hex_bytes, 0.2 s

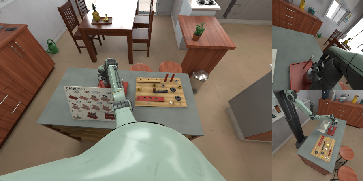R -278 754 643, -5 100 -5, -66 0 75, 27, tips 22 25 131, 22 88 132, 8 54 76, -14 52 67. Base. Head 11 56. Camera 910, 0 83 56, 100 0 0

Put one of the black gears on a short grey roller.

7F97FC8708277FD803E5F800800800800800800800800800800800800800800800800800
